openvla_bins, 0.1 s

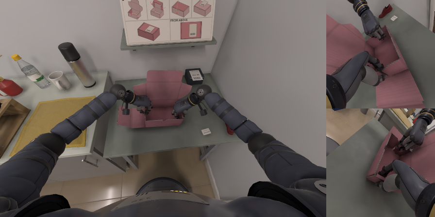R 101 50 742, 4 57 82, -100 6 1, 5, tips 14 35 125, 22 53 123, 5 56 120, -10 43 53, -22 41 52. L -103 21 726, -1 55 83, -96 23 -16, 9, tips 13 -31 124, 23 -52 126, 6 -56 124, -10 -42 59, -22 -41 54. Base. Head -3 54. Camera 671, 0 -59 -81

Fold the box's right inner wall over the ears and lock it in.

128 128 128 128 128 128 0 128 128 128 128 128 128 128 128 128 128 128 128 128 128 128 126 123 115 129 127 125 90 129 135 128 128 123 128 128 121 128 128 128 129 128 128 129 128 128 128 128 128
